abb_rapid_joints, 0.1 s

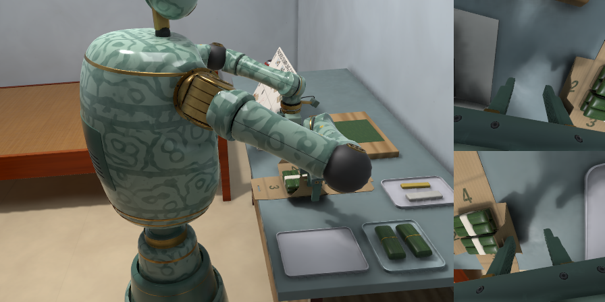R joints 65 62 -83 127 -138 82 -112, 372 -214 875, 9 20 -98, -42 -88 -22, 47. L joints 83 18 -96 81 104 -95 69, 508 77 866, 3 5 -100, -43 -90 -6, 47. Torso joints 339. Base. Camera -337 -1071 1575, 41 79 -46, 87 -49 -6
T_ROB_R: MoveAbsJ [65.0,61.8,-83.1,126.5,-138.1,82.1,-112.3], vmax, fine, tool0;
T_ROB_R: g_MoveTo 47.1;
T_ROB_L: MoveAbsJ [82.8,17.8,-96.3,81.1,104.3,-95.4,69.3], vmax, fine, tool0;
T_ROB_L: g_MoveTo 47.0;
Set_torso [339.3];
Set_base [0.0,0.0,0.0];

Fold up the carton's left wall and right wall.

T_ROB_R: MoveAbsJ [63.8,60.3,-81.3,126.1,-137.4,78.4,-110.4], vmax, fine, tool0;
T_ROB_R: g_MoveTo 47.3;
T_ROB_L: MoveAbsJ [81.9,18.4,-92.6,82.4,108.1,-92.6,67.0], vmax, fine, tool0;
T_ROB_L: g_MoveTo 47.1;
Set_base [-0.1,0.0,0.0];
